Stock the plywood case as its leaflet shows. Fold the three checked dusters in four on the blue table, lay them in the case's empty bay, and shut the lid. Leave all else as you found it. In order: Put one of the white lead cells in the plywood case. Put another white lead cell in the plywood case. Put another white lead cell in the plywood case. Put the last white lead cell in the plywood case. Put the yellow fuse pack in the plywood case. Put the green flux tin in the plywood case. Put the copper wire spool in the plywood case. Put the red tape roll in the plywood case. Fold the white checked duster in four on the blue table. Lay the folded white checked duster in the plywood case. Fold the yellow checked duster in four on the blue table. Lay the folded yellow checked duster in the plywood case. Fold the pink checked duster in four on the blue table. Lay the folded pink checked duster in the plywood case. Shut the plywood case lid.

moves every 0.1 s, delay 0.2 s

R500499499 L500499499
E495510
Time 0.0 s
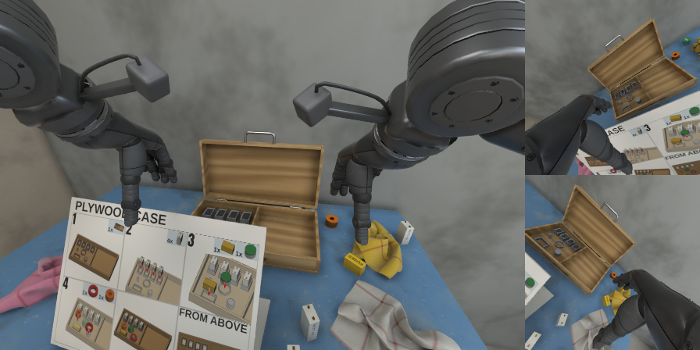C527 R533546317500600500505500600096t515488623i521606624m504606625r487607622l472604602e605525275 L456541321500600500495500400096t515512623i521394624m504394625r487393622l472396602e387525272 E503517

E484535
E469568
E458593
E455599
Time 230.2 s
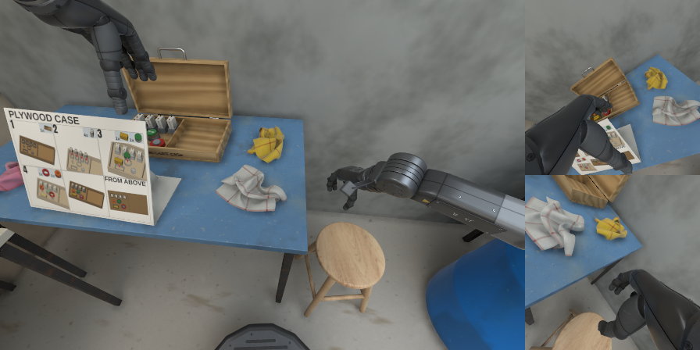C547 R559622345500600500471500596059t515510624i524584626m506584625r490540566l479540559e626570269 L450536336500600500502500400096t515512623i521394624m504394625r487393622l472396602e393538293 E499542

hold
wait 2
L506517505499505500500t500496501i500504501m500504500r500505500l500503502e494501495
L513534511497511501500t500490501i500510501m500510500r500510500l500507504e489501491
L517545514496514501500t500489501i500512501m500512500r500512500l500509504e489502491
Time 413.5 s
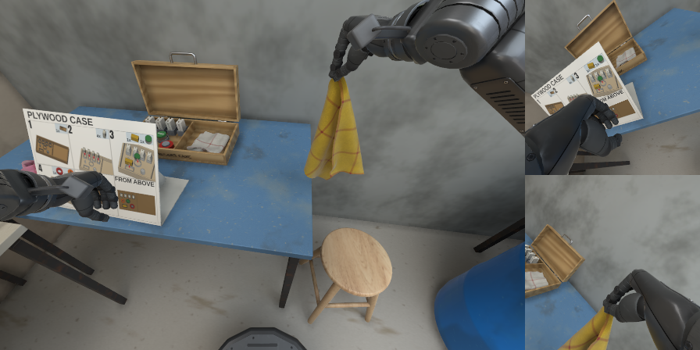C546 R538537363486586549478449584000t515540625i523545624m508550626r490543556l478542551e612547291 L415593316500600500509500400017t515469624i521437625m504437625r487437622l472435609e361549235 E500542

hold
hold
hold
hold
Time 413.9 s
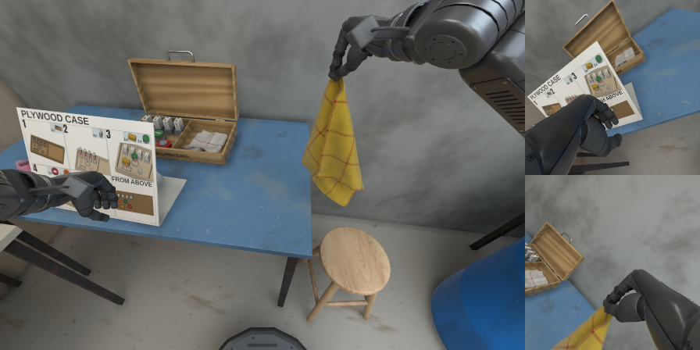C547 R538538362487587548478450584000t515540625i523545624m508550626r490543556l478542551e614547289 L415594316501600500509500400017t515469624i521437625m504437625r487437622l472435609e363549233 E500542

hold
hold
hold
hold
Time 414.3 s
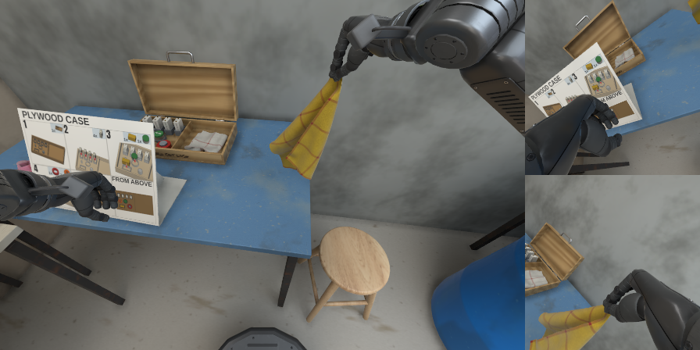C546 R538537362487586548478450584000t515540625i523545624m508550626r490543556l478542551e613547290 L415593316501600500509500400017t515469624i521437625m504437625r487437622l472435609e363549234 E500542

hold
hold
hold
hold
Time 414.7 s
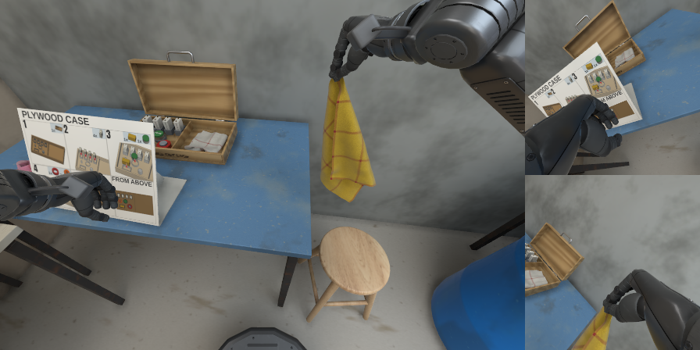C546 R538538362487587548478450584000t515540625i523545624m508550626r490543556l478542551e613547290 L415593316501600500509500400017t515469624i521437625m504437625r487437622l472435609e363549233 E500542

hold
hold
hold
hold
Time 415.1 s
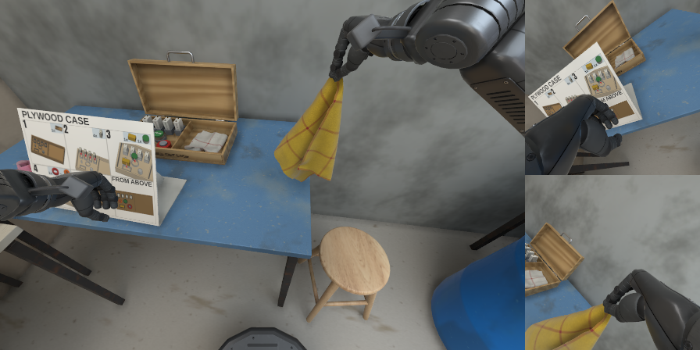C546 R538538362487587548478450584000t515540625i523545624m508550626r490543556l478542551e613547290 L415593316501600500509500400017t515469624i521437625m504437625r487437622l472435609e363549233 E500542

hold
hold
hold
hold
